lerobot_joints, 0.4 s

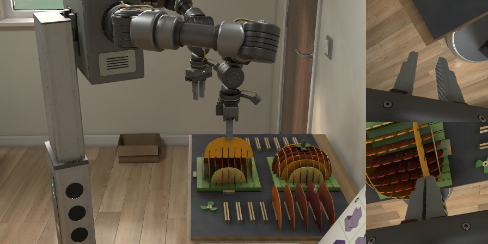R joints 91 50 -114 132 -72 -15 13, 367 -315 199, 0 0 -100, -41 -91 0, 1. L joints 89 15 -112 107 -69 -7 114, 454 115 185, 0 0 -100, -92 -40 0, 26. Torso joints 886. Base. Camera -353 -1663 888, 35 85 -39, 92 -39 -2
{"right_j1.pos": 90.5, "right_j2.pos": 50.2, "right_j3.pos": -114.1, "right_j4.pos": 131.7, "right_j5.pos": -71.6, "right_j6.pos": -15.2, "right_j7.pos": 13.0, "right_grip.pos": 1, "left_j1.pos": 89.4, "left_j2.pos": 15.2, "left_j3.pos": -111.7, "left_j4.pos": 106.7, "left_j5.pos": -69.2, "left_j6.pos": -6.8, "left_j7.pos": 113.8, "left_grip.pos": 24, "t1.pos": 886.1, "forward.pos": 0.0, "left.pos": 0.0, "turn_left.pos": 0.0}

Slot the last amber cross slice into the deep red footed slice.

{"right_j1.pos": 86.8, "right_j2.pos": 50.0, "right_j3.pos": -114.6, "right_j4.pos": 129.0, "right_j5.pos": -69.7, "right_j6.pos": -18.2, "right_j7.pos": 10.4, "right_grip.pos": 0, "left_j1.pos": 89.4, "left_j2.pos": 15.2, "left_j3.pos": -111.7, "left_j4.pos": 106.7, "left_j5.pos": -69.2, "left_j6.pos": -6.8, "left_j7.pos": 113.8, "left_grip.pos": 24, "t1.pos": 886.0, "forward.pos": -0.1, "left.pos": 0.0, "turn_left.pos": 0.0}
